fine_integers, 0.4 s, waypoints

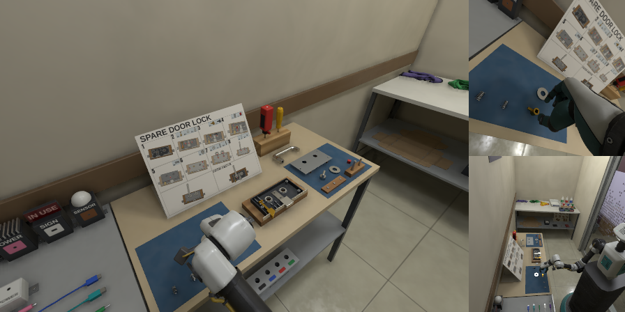R 513 -283 868, 0 -1 -100, 92 -39 0, 16, tips 15 25 124, 15 68 125, 7 44 75, -10 40 66, -22 39 59. Base. Camera 234 -66 1452, 52 -59 -61, -76 -65 -3
51311,-28279,86778,26110,17361,-48,1579,1498,2519,12404,1476,6801,12509,655,4396,7455,-975,4008,6594,-2160,3925,5913,0,0,0

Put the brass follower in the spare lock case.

51311,-28279,85578,26112,17372,-39,1602,1508,2499,12406,1459,6829,12508,650,4388,7456,-982,4009,6549,-2141,3925,5916,-18,-27,-2
